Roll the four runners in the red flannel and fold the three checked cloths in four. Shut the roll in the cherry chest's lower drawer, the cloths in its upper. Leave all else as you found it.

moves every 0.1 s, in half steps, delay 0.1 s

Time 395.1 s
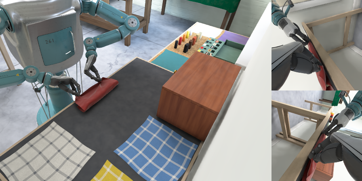C542 R437667423571550450558500582000t513551623i526546624m503550626e328629392 L460667456571550450558500582000t511451623i519446627m503451626e500621535

Rt503481502i497519502m500517500 Lt504521501i501487499m500481501
R497500501t504473503i499520501m500513500 L497500501t503524502i500484500m499482501
Rt506468503i499526501m500511499 Lt502522501i500485498m501488500
R497498501t502485500i498511499m501505499 L497500501t500509500i500494499m501495499
R497498501t500496500i499503500
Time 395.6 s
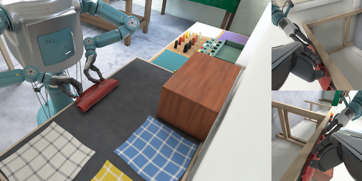C542 R436667423571550450558500582024t515527625i522567625m503566626e328629392 L459667456571550450558500581026t515474624i521431626m503433626e500622535

Rt499502500 L499498502t500499500i500501500
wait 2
Ri500499500
hold
R499496502501500503500 L500496500501500503500
R499490502502500505500 L500492500502500505500
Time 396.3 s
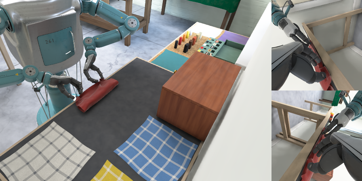C542 R436667423571550450558500582030t515524624i521569625m504569625e327629392 L459667456571550450558500581030t515476624i521431625m504431625e500622535

R500484500506502508500 L500484500506498508500
R501478496509504512500 L498478499508496513500
R503476491512508513500 L499472496509490518500
R507476486513514511500 L501470490507482522500e504478478
R511476481515518512500 L503470486505478523500e500482470
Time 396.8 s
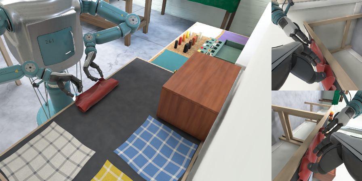C542 R436662423565559451560499580030t515524624i521569625m504569625e330624389 L459663456567559455555501584030t515476624i521431625m504431625e501618534

R514476477515520512500 L503470484505474523500
R515476476515522512500 L505470485507474524500
R513476475513522511500 L505470485507474524500
R514478473514522509500 L503472484505474523500
R514482473516522510500 L504474482505472523500
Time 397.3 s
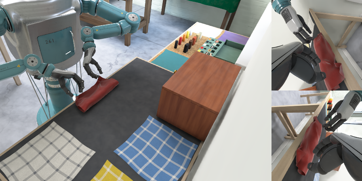C542 R439657417549571450574496567030t515524624i521569625m504569625e337621386 L460655453561575474534506594030t515476624i521431625m504431625e501614526

R511486468516522508500 L505482479503472522500
R508490465516522508500 L506490477500470519500
R507492462515524505500 L507494475496470518500
R508494460515524505500 L507496475496470518500e489506477
R508494460515524505500 L507498475496470518500
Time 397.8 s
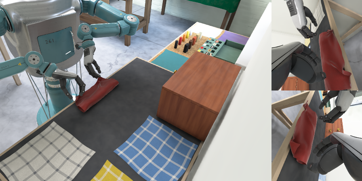C542 R441654408533582452587494549030t515524624i521569625m504569625e341619385 L461651448550586489506509599030t515476624i521431625m504431625e499615519

R508494460517524506500 L507496473496470518500
R505496462518524504500 L507498475495470520500
R506496460516522503500 L507498475495470520500
R506496460515522505500 L507498475496470518500
R508494460515524505500 L509496474498470518500
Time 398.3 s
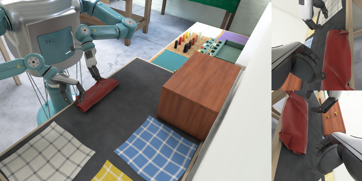C542 R442653398520590460596492528030t515524624i521569625m504569625e342617384 L462651442535594498477511597030t515476624i521431625m504431625e495618513

R508496460517524506500 L509496475498470518500
R506496460518524504500 L507498475496470518500
R504496459516524503500 L506500477494472517500e488504481
R505496457516526503500 L507500479495472515500
R505498455516528502500e510492497 L508502484496474511500
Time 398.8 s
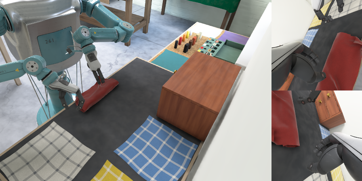C542 R443652387508596471600494505030t515524624i521569625m504569625e345616383 L463651435519598503450507586030t515476624i521431625m504431625e491620507

R503502455515530501500e507492498 L505506487497478509500
R501502454515530499500 L502508488497478509500
R501500454515532499500 L502508488495478509500
R500502453515532499500 L504510489495480509500e495500490
R500502451515532499500 L504510489497480508500e501486490
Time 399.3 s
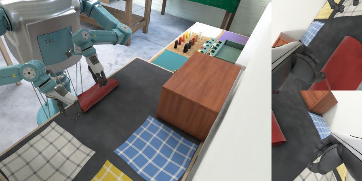C542 R443652376501599485597496477030t515524624i521569625m504569625e348615383 L464652431508600502431504573030t515476624i521431625m504431625e488622504

R501502454515530499500 L503508491497480508500e502480488
R500502458513528498500 L503506491495480507500e501480490
R501502468511522500500 L503506492496484505500e501484492
R500502477507516498500 L501504496499490504500e502488494
R500502489503508499500
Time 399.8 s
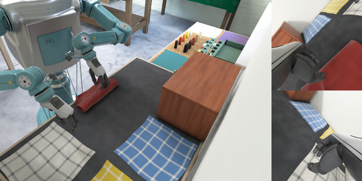C542 R443652365500600499588500453030t515524624i521569625m504569625e350615383 L465654429501600500420501559030t515476624i521431625m504431625e488618501

hold
R500498500 L500500500
hold
Lt500503500i500497500m500497500
L500504500t500509500i500491500m500491500
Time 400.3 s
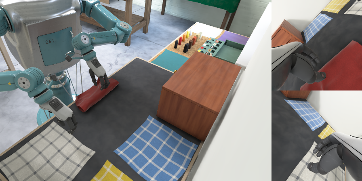C542 R443652364500600500586500449030t515524624i521569625m504569625e351615383 L465654428500600500419500558030t515476624i521431625m504431625e488617501

L500506500t500514500i500487500m500487500
L501510498t500511500
L501514498
L500518500
L500518500
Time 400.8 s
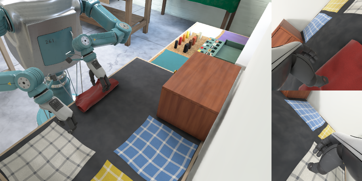C542 R443652364500600500586500449030t515524624i521569625m504569625e351615383 L465657428501600500419500558056t515489624i521418625m504417625e488618501

L500518500
L498518499
L500520500
L500520500
L500520500
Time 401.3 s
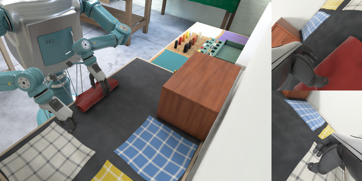C542 R443652364500600500586500449030t515524624i521569625m504569625e351615383 L465662428500600500419500558057t515490624i521417625m504417625e487621502

L501520498
L501520498
L500518500
L499512502
L500508500
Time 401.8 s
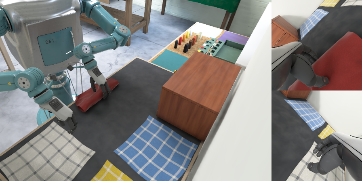C542 R443652364500600500586500449030t515524624i521569625m504569625e351615383 L465667428500600500419500558057t515490624i521417625m504417625e486624503

hold
L500502500
hold
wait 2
Lt500493500i500505500m500505500
hold
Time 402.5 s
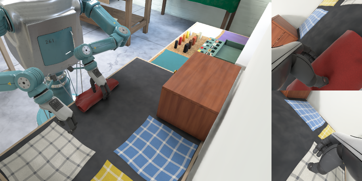C542 R443652364500600500586500449030t515524624i521569625m504569625e351615383 L465668428500600500419500558057t515489624i521417625m504417625e486624503

Li500505500m500505500
Lt500496500i500505500m500505500
Lt500496500i500505500m500505500
Li500504500m500505500
Lt500496500i500504500m500505500
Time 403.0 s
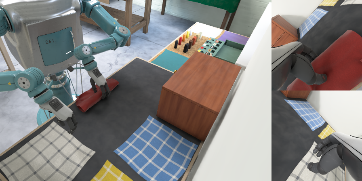C542 R443652364500600500586500449030t515524624i521569625m504569625e351615383 L465668428500600500419500558040t515481624i521426625m504426625e486624503

Lt500496500i500504500m500505500
Lt500496500i500504500m500505500
Lt500496500i500504500m500505500
Lt500495500i500504500m500505500
Lt500495500i500504500m500505500
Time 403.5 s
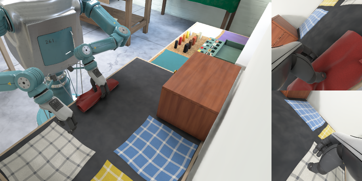C542 R443652364500600500586500449030t515524624i521569625m504569625e351615383 L465668428501600500419500558029t515476625i521431625m504433625e486624503

Lt500494500i500505500m500506500
Lt500493499i500505500m500506499
Lt500498499i500505500m500507499
Li500504500m500502499
Lt501488497i500505498m501504498
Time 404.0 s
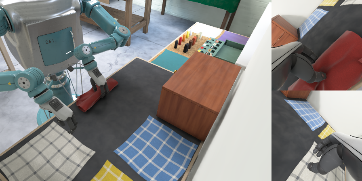C542 R443653364500600500586500449030t515524624i521569625m504569625e351615383 L465668428501600500419500558026t515478625i521435626m504437626e486624503

Lt501480496i500509497m501506497
Lt502475494i499512496m500508497
Lm500508497
hold
hold
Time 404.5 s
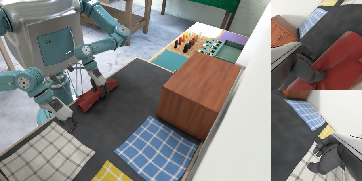C542 R443652364500600500586500449030t515524624i521569625m504569625e351615383 L465668428500600500419500558024t515475625i520436626m504437626e486624503

hold
Li500513496
hold
hold
hold
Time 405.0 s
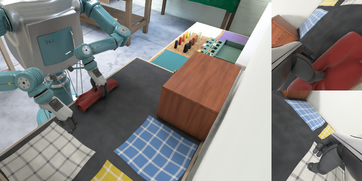C542 R443652364500600500586500449030t515524624i521569625m504569625e351615383 L465668428500600500419500558023t515475625i521436626m504437626e486624503

hold
hold
hold
hold
hold
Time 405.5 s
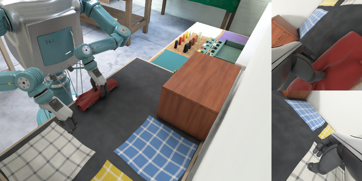C542 R443652364500600500586500449030t515524624i521569625m504569625e351615383 L465668428500600500419500558023t515475625i521436626m504437626e486624503

hold
hold
hold
hold
hold
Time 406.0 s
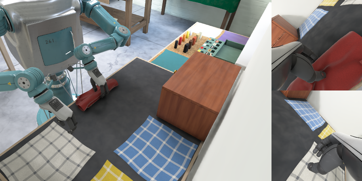C542 R443652364500600500586500449030t515524624i521569625m504569625e351615383 L465668428500600500419500558023t515475625i521436626m504437626e486624503

hold
hold
hold
hold
hold
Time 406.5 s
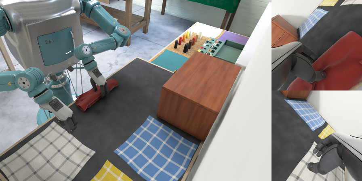C542 R443652364500600500586500449030t515524624i521569625m504569625e351615383 L465668428500600500419500558023t515475625i521436626m504437626e486624503

hold
hold
hold
hold
hold
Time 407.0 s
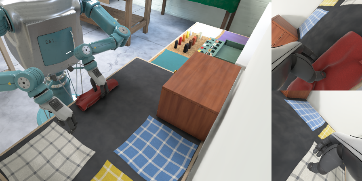C542 R443652364500600500586500449030t515524624i521569625m504569625e351615383 L465668428500600500419500558023t515474625i521436626m504437626e486624503

hold
hold
hold
hold
hold
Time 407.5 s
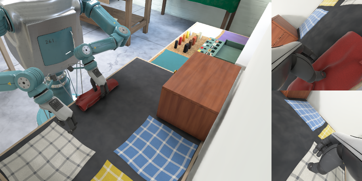C542 R443652364500600500586500449030t515524624i521569625m504569625e351615383 L465668428500600500419500558023t515474625i521436626m504437626e486624503

hold
hold
hold
hold
hold
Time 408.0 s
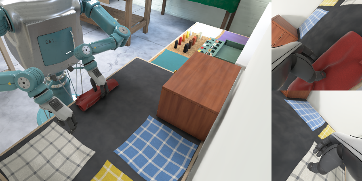C542 R443652364500600500586500449030t515524624i521569625m504569625e351615383 L465668428500600500419500558023t515474625i521436626m504437626e486624503

hold
hold
hold
hold
hold
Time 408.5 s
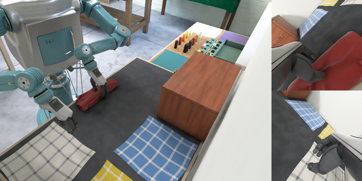C542 R443652364500600500586500449030t515524624i521569625m504569625e351615383 L465668428500600500419500558023t515474625i521436626m504437626e486624503

hold
hold
hold
hold
hold
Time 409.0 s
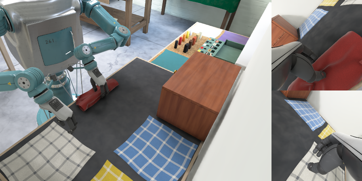C542 R443652364500600500586500449030t515524624i521569625m504569625e351615383 L465668428500600500419500558023t515474625i521436626m504437626e486624503

hold
hold
hold
hold
hold
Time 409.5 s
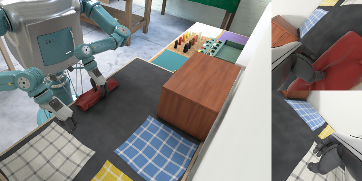C542 R443652364500600500586500449030t515524624i521569625m504569625e351615383 L465668428500600500419500558023t516474625i521436625m504437626e486624503

hold
hold
hold
hold
hold
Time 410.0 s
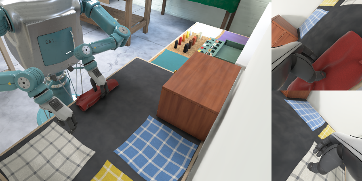C542 R443652364500600500586500449030t515524624i521569625m504569625e351615383 L465668428501600500419500558023t516474625i521436625m504437626e486624503

hold
hold
hold
hold
hold
hold
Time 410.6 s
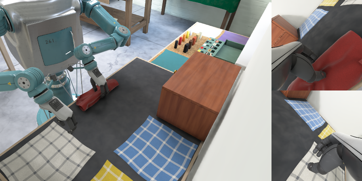C542 R443652364500600500586500449030t515524624i521569625m504569625e351615383 L465668428501600500419500558023t516474625i521436625m504437626e486624503

hold
hold
hold
hold
hold
hold
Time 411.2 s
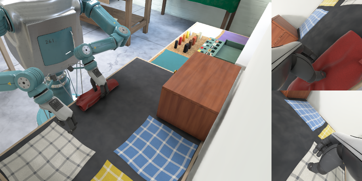C542 R443652364500600500586500449030t515524624i521569625m504569625e351615383 L465668428501600500419500558023t516474625i521436625m504437626e486624503

hold
hold
hold
hold
hold
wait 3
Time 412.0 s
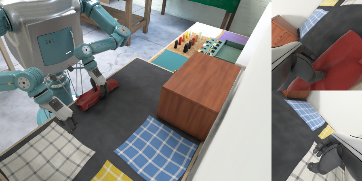C542 R443652364500600500586500449030t515524624i521569625m504569625e351615383 L465668428501600500419500558023t515474625i521436625m504437626e486624503

hold
hold
hold
hold
hold
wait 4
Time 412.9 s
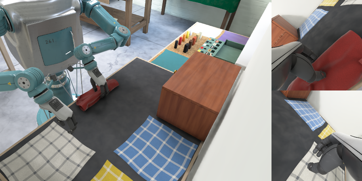C542 R443652364500600500586500449030t515524624i521569625m504569625e351615383 L465668428501600500419501558023t515474625i521436625m504437626e486624503

hold
hold
hold
hold
hold
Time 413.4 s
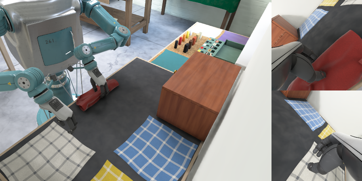C542 R443652364500600500586500449030t515524624i521569625m504569625e351615383 L465668428501600500419500558023t516474625i521436625m504437626e486624503

hold
hold
hold
hold
hold
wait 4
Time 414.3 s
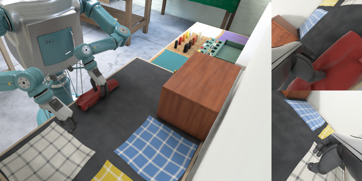C542 R443652364500600500586500449030t515524624i521569625m504569625e351615383 L465668428500600500419500558023t516474625i521436625m504437626e486624503

hold
hold
L500500500
L500494500
L500488500e504488499
L500480500
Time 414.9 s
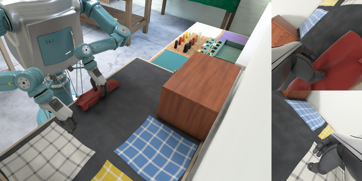C542 R443653364500600500586500449030t515524624i521569625m504569625e351615383 L465667428500600500419500558023t516474625i521436625m504437626e486624503

L502476501
R500502500 L502474501
L504472499
L506468500
L509464503
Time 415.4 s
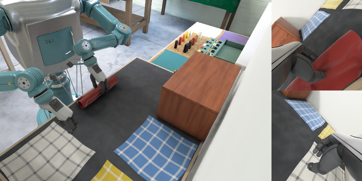C542 R443653363500600500586500449030t515524624i521569625m504569625e351615383 L465661428500600500419500558023t516474625i521436625m504437626e487621502

L511462504
L513462505
L519466507
L533476514
L547486523e529486538
